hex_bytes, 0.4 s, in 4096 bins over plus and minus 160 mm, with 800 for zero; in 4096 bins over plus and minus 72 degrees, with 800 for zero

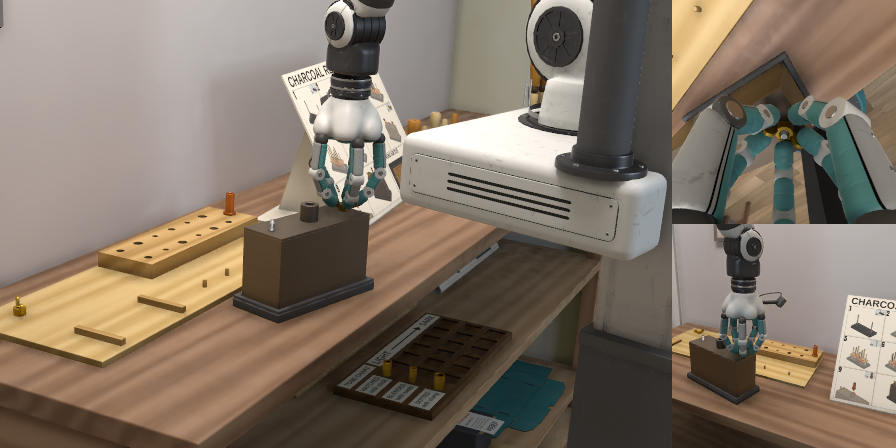R 36 440 1600, -1 100 0, 81 1 -59, 24, tips 0 -20 147, 19 -7 147, 12 16 147, -12 16 146, -19 -6 147. Base. Camera 580, 2 29 96, 100 -6 0

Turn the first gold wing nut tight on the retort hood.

7FA7FD7087FE7FF70DD93800800800800800800800800800800800800800800800800800800
